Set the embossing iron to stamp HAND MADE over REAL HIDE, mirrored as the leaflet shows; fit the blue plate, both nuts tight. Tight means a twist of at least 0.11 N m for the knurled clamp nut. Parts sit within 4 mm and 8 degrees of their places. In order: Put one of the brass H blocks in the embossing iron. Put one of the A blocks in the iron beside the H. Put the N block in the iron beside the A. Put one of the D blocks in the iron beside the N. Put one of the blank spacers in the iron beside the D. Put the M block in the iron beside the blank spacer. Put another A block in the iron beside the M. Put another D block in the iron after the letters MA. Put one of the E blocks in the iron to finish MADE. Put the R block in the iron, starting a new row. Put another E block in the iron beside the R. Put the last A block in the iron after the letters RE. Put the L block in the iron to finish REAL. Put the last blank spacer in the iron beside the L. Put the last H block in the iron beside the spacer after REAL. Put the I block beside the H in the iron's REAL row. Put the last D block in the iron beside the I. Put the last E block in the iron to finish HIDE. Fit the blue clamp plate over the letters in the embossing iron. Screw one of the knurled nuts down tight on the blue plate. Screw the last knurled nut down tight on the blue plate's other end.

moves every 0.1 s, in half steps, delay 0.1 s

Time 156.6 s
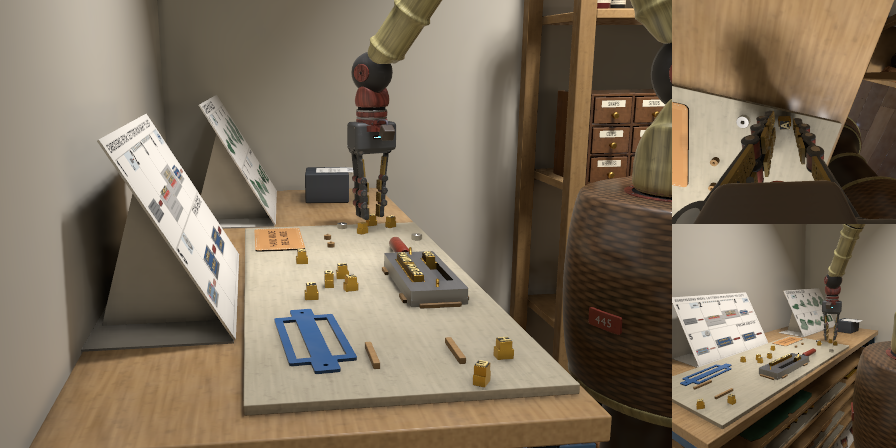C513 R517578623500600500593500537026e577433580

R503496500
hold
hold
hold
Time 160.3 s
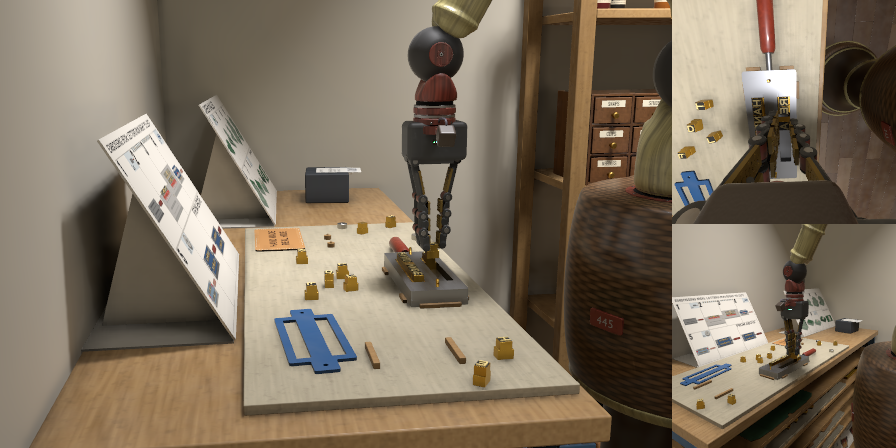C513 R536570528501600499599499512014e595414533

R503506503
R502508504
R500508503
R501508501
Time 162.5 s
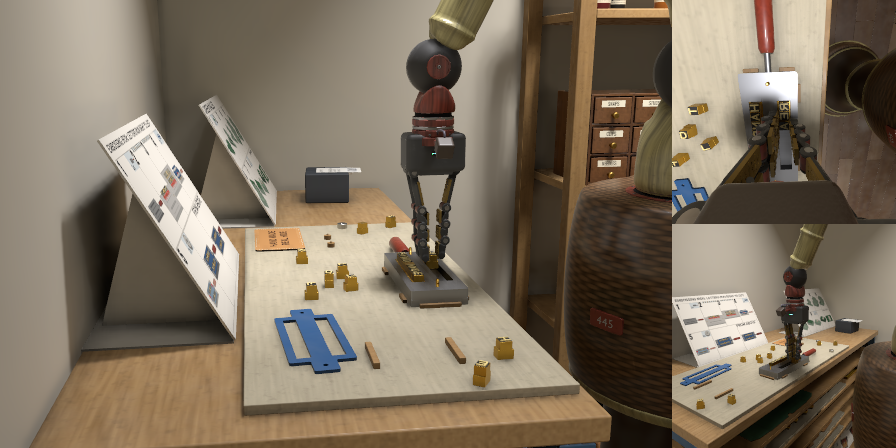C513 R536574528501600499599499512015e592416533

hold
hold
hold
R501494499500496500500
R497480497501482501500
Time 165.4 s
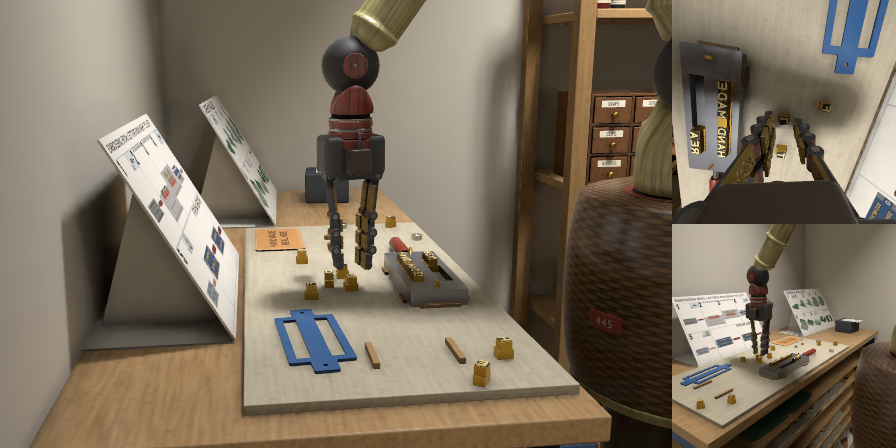C513 R504573514500600500405500469026e574426526

hold
R501510501500502500500
R501522501
R501526501500502500500
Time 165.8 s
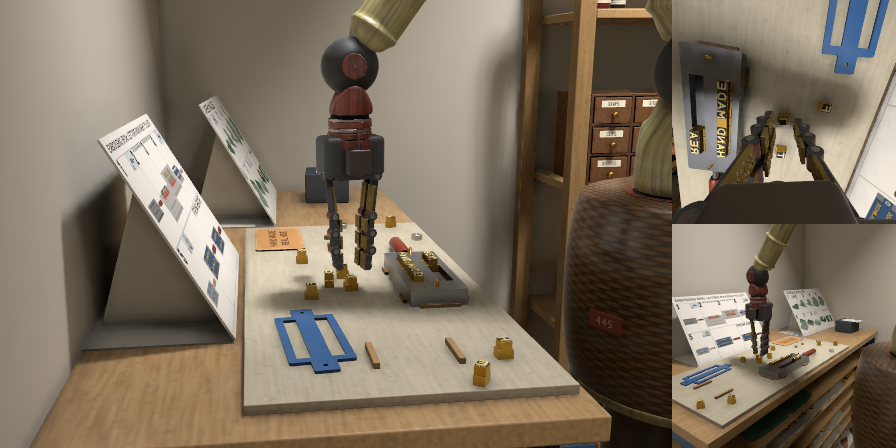C513 R504574514501600500405501469026e574426526

R501516501501502501485
R503506500
hold
hold
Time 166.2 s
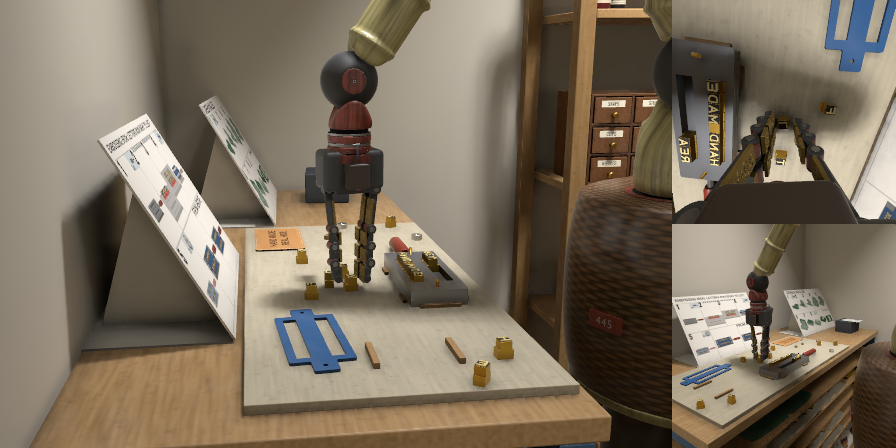C513 R504578514501600501405501470026e571429526

hold
hold
R501494501
R503478500
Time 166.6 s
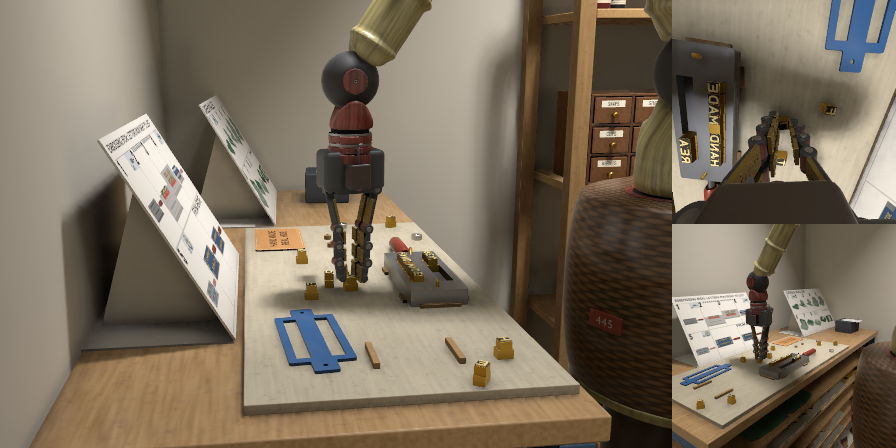C513 R504578514500600501405501470014e571429526

R503458500499502501495
R507444501499516501500
R516442504500536500500
R524456506500566500500
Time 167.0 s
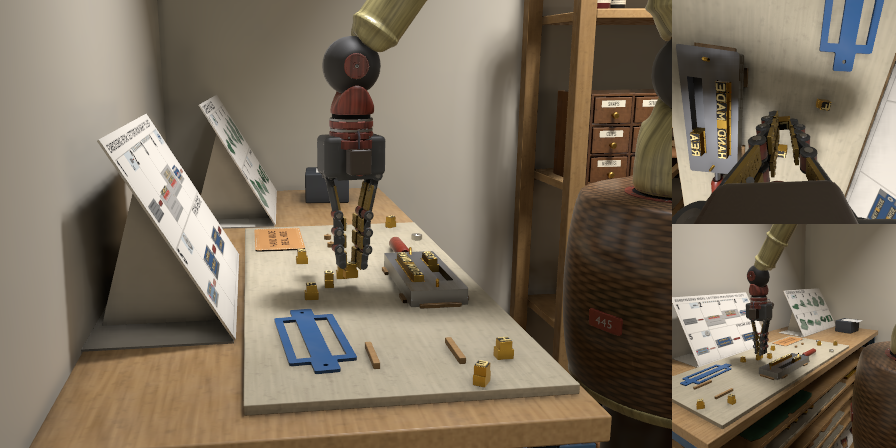C513 R505571515500600500403500474014e575425526

R533476509499590499500
R537490510499602499500
R537494510499604499500
R537496510499604499500
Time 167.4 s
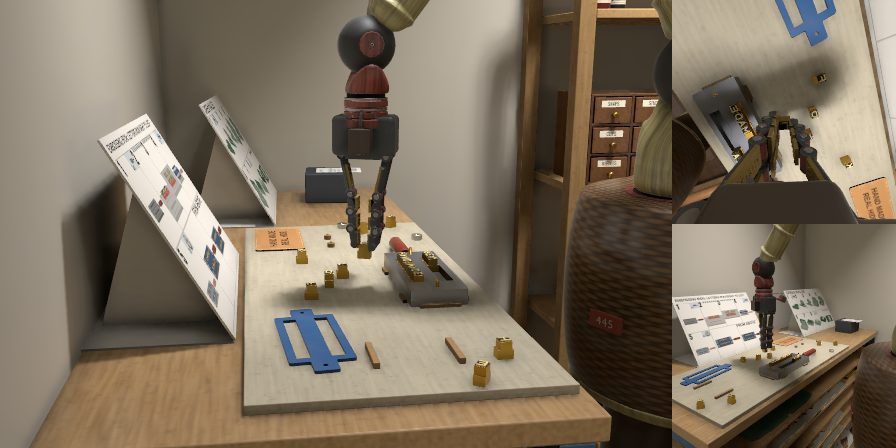C513 R510566516500600500405500532014e582420528

R539498511499604499500
R540498510501604499500
R537496510501604499500
R537498510501604499500
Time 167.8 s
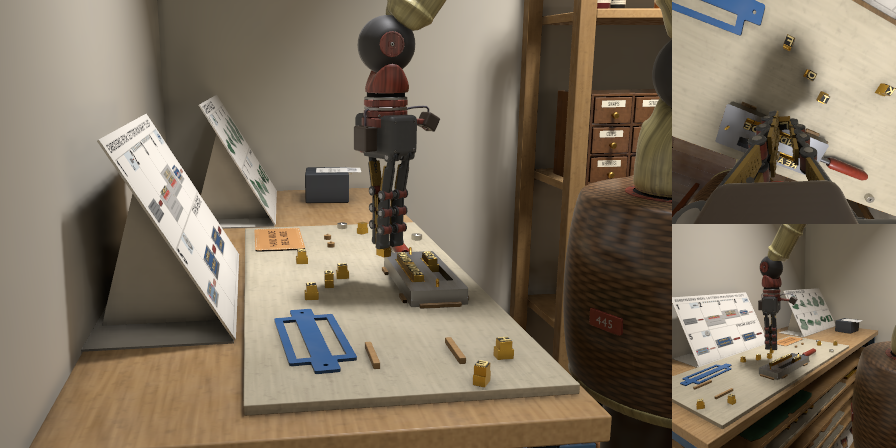C513 R518566519500600500454500589014e587418529

R537496510499604499500
R540498510499604499500
R539496511500604500500
R539498511500604500500
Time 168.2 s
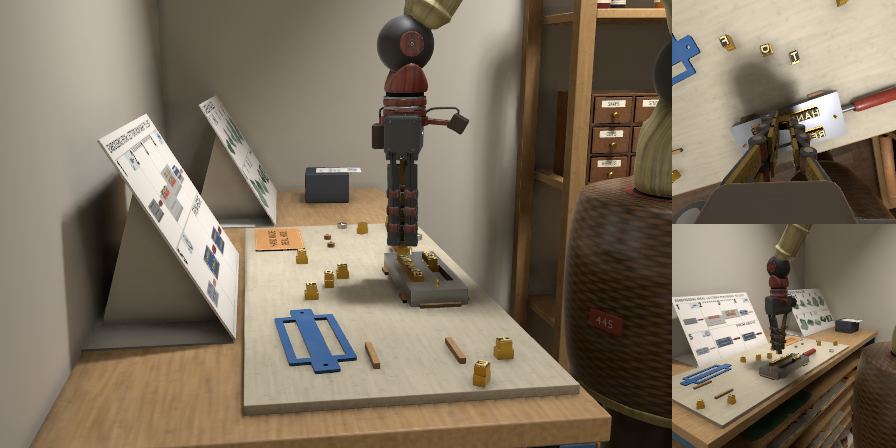C513 R525566521501600500527500596014e591415530

R537498510500604500500
R537500510500604500500
R536502508500600500500
R529506507500578500500
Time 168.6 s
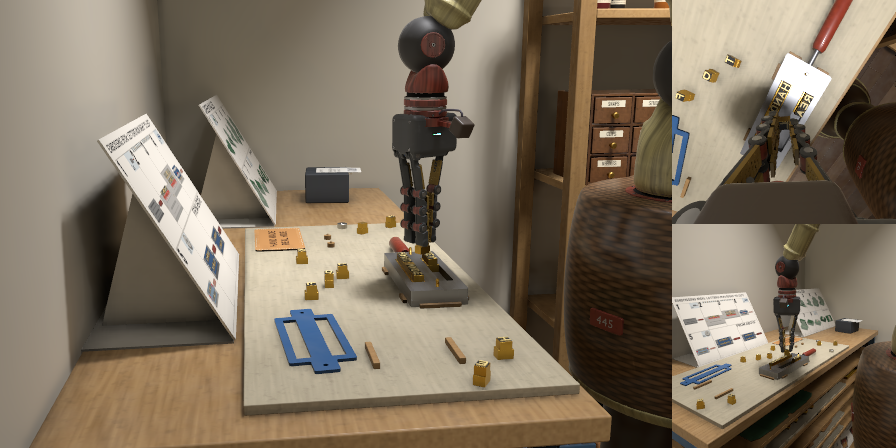C513 R533566523500600500586500551014e596414531

R519510506500550500500
R510508504500524500500
R504502501500508500500
hold
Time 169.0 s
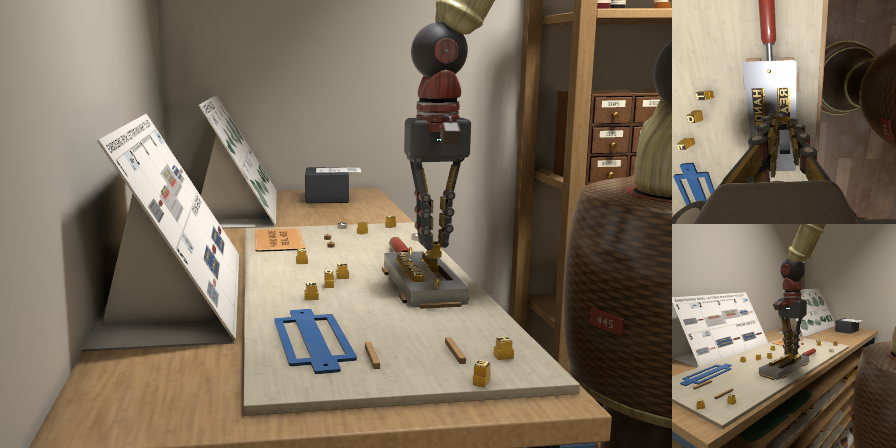C513 R537568524500600500599500513014e597414532

hold
R503498500500500500500
R503502500
R501506501500502500500
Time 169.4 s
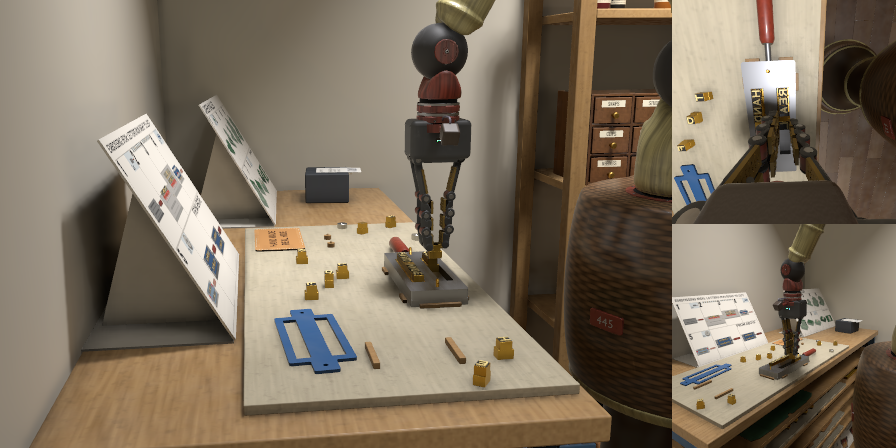C513 R537568524501600500599499512014e597414532

R501508501
R501508501
R501506501
R502506504
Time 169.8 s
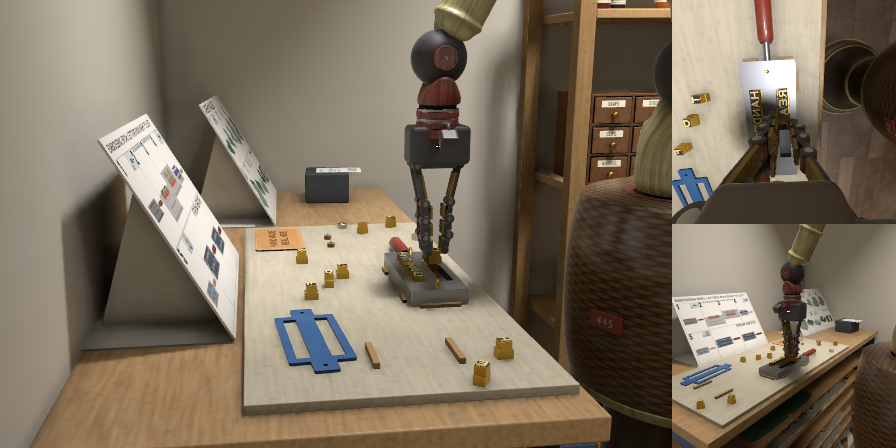C513 R537571524501600500599499511014e595415532

R502506504
R503506503
R501506501
R501508501
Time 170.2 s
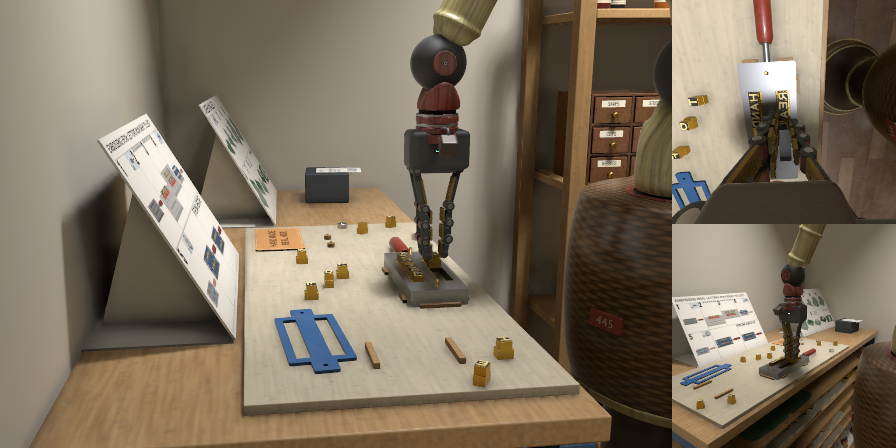C513 R537573525501600500599499511014e594416532

R501508501
R501504501
hold
hold
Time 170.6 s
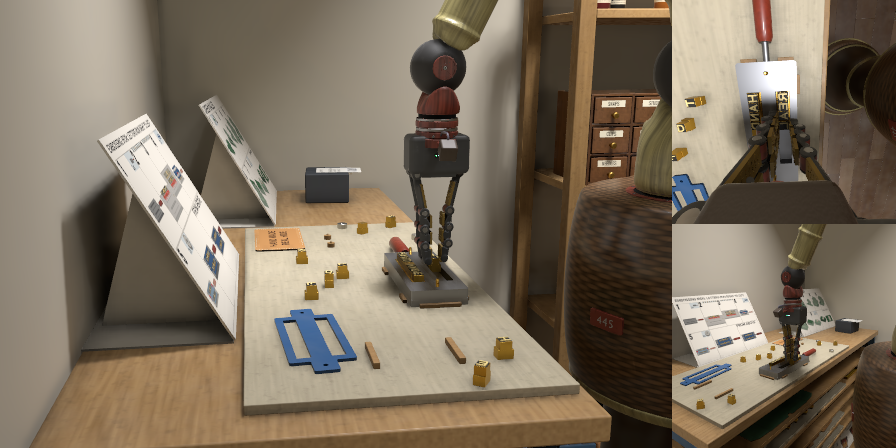C513 R537574525501600500599499511014e593416532

R501498501
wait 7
R501498501500500500514
R501498501500500500512
hold
hold
hold
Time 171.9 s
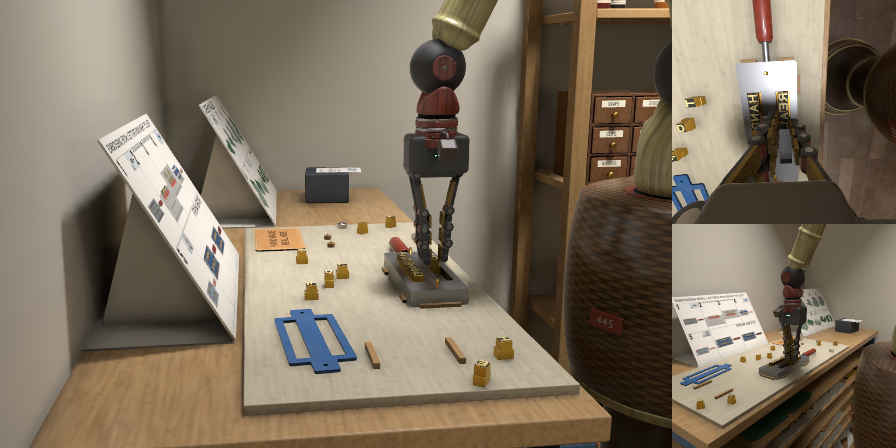C513 R537574525501600500599499511018e593416532

hold
R502492504
R497478521499494501500
R489466544499488501500
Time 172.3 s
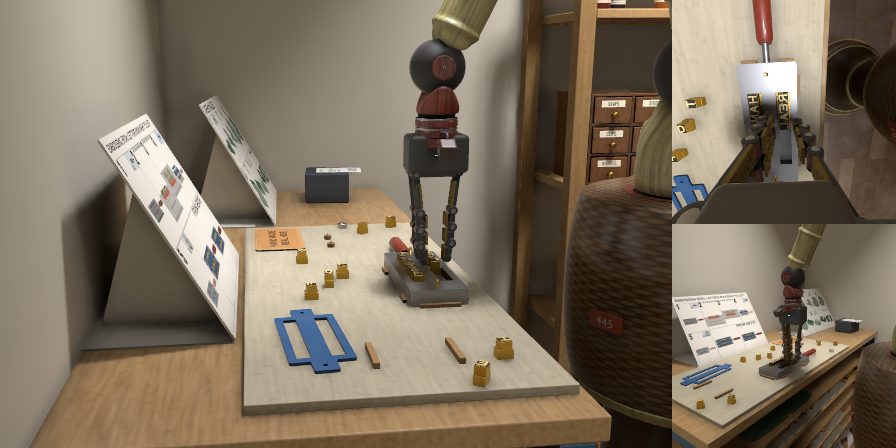C513 R537573526501600500599499512026e593416532

R481468577500482500500
R472478602500476500500
R468490615501472499500
R470496616503472500500
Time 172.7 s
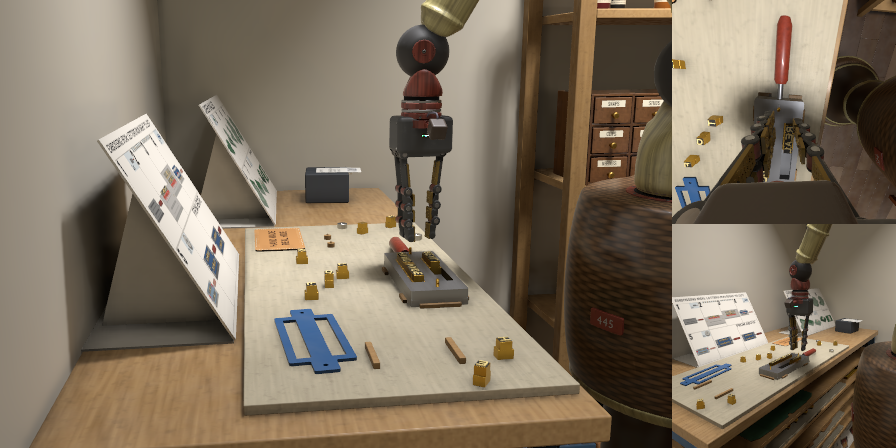C513 R532568542500600499597500526026e594415539

R468496615503472500500
R468496615503472500500
R469496613503472500500
R471496614501472501500
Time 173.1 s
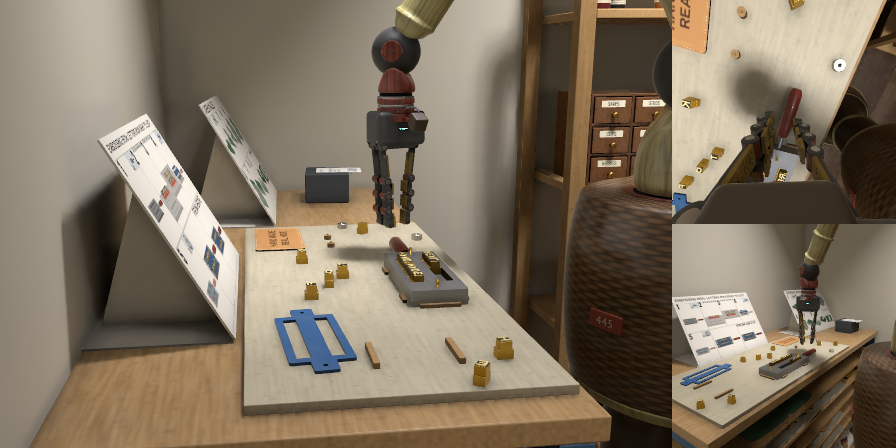C513 R524568566501600498589500545026e589417549

R469496613503472503500
R469498613504472501500
R469502613503472500500
R472508607503474500500
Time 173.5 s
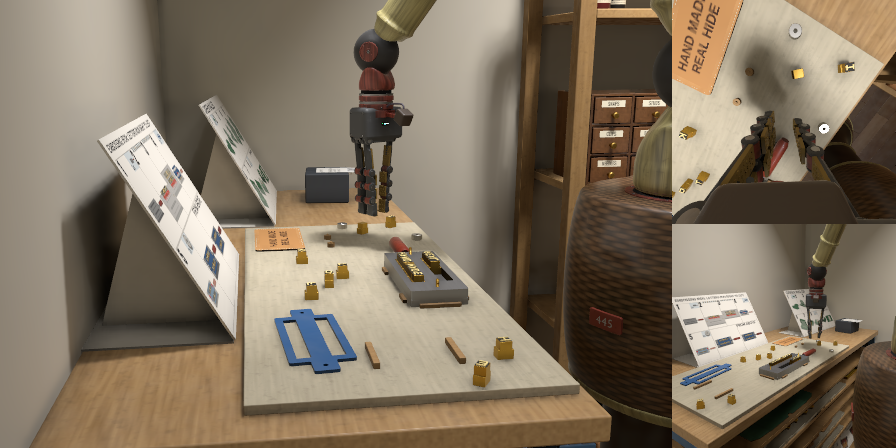C513 R517568590501600499578500562026e583422560

R479520582504480501500
R488526549504486501500
R495516520
hold
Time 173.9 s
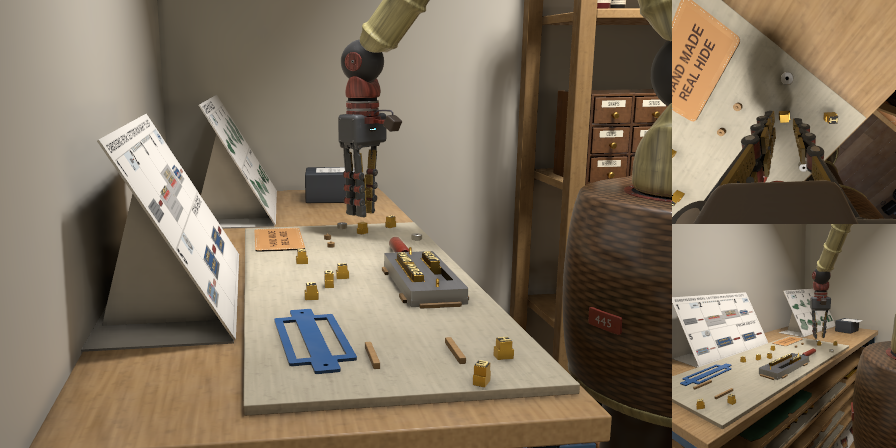C513 R512573605501600499569500572026e578429570

hold
hold
R503514500
R503526500
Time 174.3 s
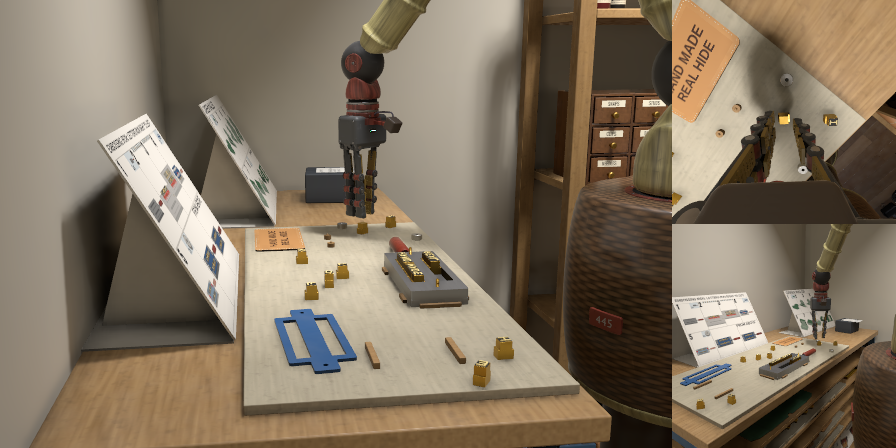C513 R512573605500600500569500572026e577429570

R503528497
R501516499499500501485
hold
hold
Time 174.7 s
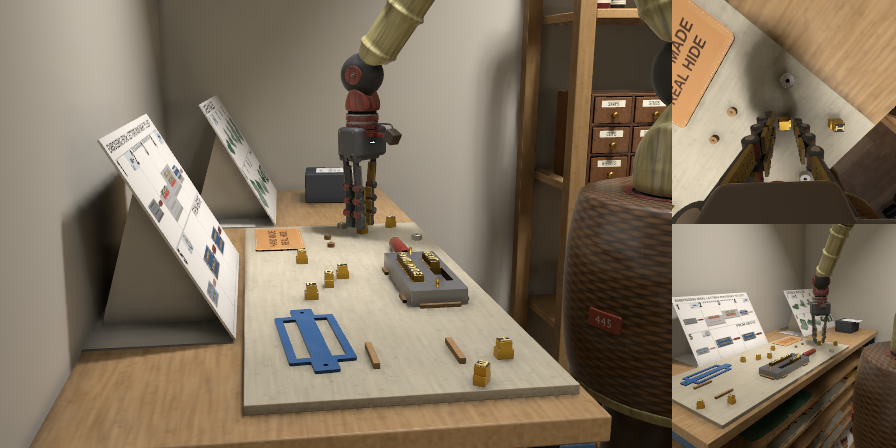C513 R512578605500600499569500572026e575432571

hold
hold
hold
hold
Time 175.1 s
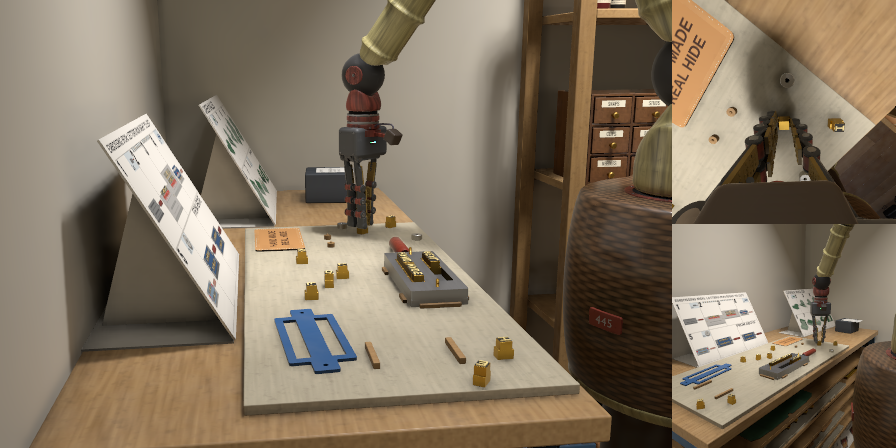C513 R512578605500600499569500572016e575432572

R503498500500500500495
R503494500
R503478500
R504458496
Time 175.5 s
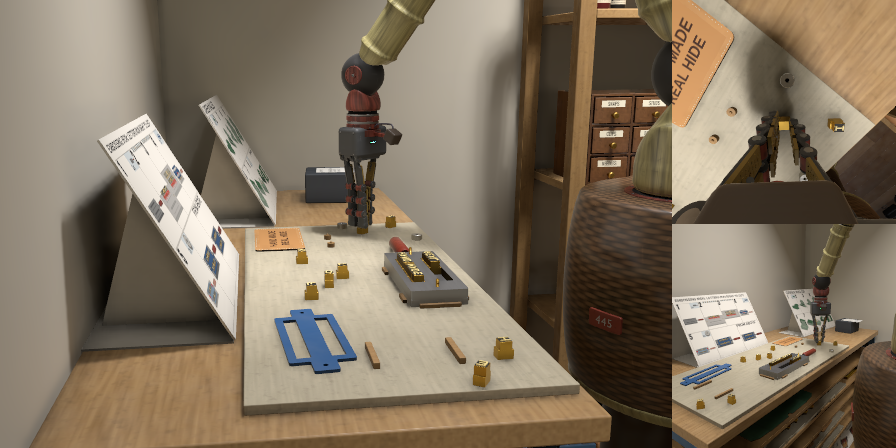C513 R512578605500600499569500572014e575432572

R509444478500504500500
R514442456500510500500
R524456421500518500500
R531474395500524500500
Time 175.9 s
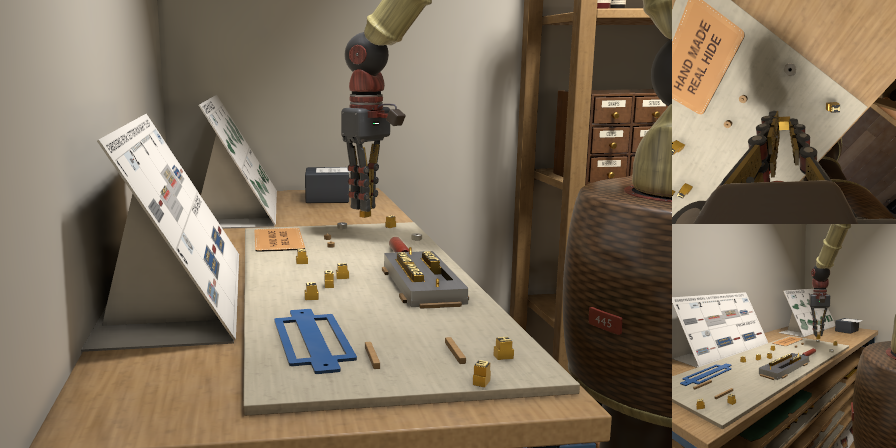C513 R514567599500600500573500569014e580426567

R536490381499526499500
R535494380499528499500
R535498380497528500500
R536498381497528500500
